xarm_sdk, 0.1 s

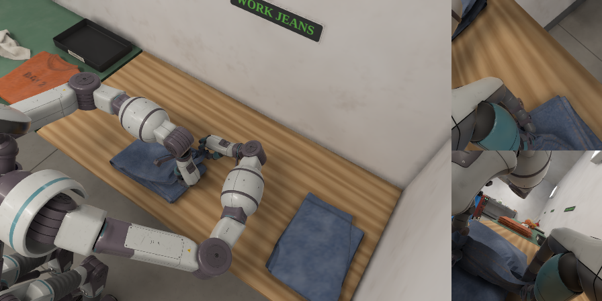R 677 -332 67, -6 50 -86, 8 86 50, 0, tips 19 52 152, 25 71 155, 5 70 154. L 529 -313 68, 14 49 -86, 6 86 51, 0, tips 22 -52 151, 31 -70 153, 6 -70 153. Base. Camera -81 -819 1348, 52 27 -81, 51 -86 4
right.set_servo_cartesian([677.1, -331.8, 67.2, 150.0, -5.5, 177.8])
right.set_gripper_position(0)
right.move_thumb(19.1, 51.9, 151.7)
right.move_index(25.2, 71.1, 154.5)
right.move_middle(4.8, 69.7, 153.7)
left.set_servo_cartesian([529.3, -312.7, 67.9, 149.5, 5.0, 172.7])
left.set_gripper_position(0)
left.move_thumb(21.7, -52.1, 151.2)
left.move_index(31.4, -70.0, 153.5)
left.move_middle(5.8, -69.7, 153.0)
base.move(0.0, 0.0, 0.0)

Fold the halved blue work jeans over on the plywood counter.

right.set_servo_cartesian([676.5, -338.1, 64.2, 150.1, -5.5, 177.7])
right.move_thumb(25.5, 80.9, 138.5)
right.move_index(28.9, 48.1, 145.1)
right.move_middle(6.5, 60.3, 149.2)
left.set_servo_cartesian([528.8, -318.9, 63.9, 149.5, 5.0, 172.7])
left.move_thumb(25.8, -80.3, 137.9)
left.move_index(29.1, -51.1, 145.5)
left.move_middle(6.3, -61.9, 149.3)
base.move(0.1, 0.0, 0.0)
